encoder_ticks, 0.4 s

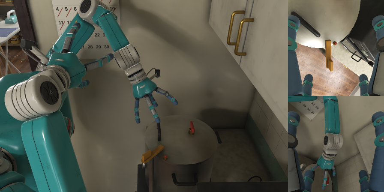R joints 76 52 6 123 -72 68 -69, 273 -117 749, 18 98 -7, 98 -18 5, 126, tips 0 -73 123, 72 0 123, 0 72 123, -72 0 123. L joints 138 43 -112 103 -66 46 83, 469 23 476, 46 -23 -86, 89 12 44, 126, tips 0 73 123, 73 0 123, 0 -73 123, -73 0 123. Torso joints 638. Camera 423 -700 1007, 0 84 -54, 100 -1 0
2918,2640,2117,3446,1226,2816,1265,126,0,-73,123,72,0,123,0,72,123,-72,0,123,3623,2534,776,3218,1296,2576,2987,126,0,73,123,73,0,123,0,-73,123,-73,0,123,638

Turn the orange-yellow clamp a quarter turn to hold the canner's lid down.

2918,2640,2117,3446,1226,2817,1265,126,0,-73,123,72,0,123,0,72,123,-72,0,123,3654,2594,741,3294,1200,2502,3036,126,0,73,123,72,0,123,0,-72,123,-73,0,123,638
